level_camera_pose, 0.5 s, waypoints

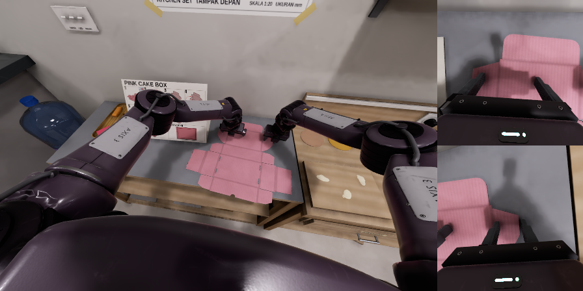R 282 640 495, 1 96 29, 96 7 -26, 46. L 82 638 548, 11 90 42, 97 0 -26, 110. Base. Head 13 54. Camera 656, 0 81 58, 100 0 0
R571660374501596529596507474046 L520660387511590542597500474110 B500500500 E500500

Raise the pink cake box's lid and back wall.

R569657375501596529596507474045 L521661387511591540597500475110 B501499499
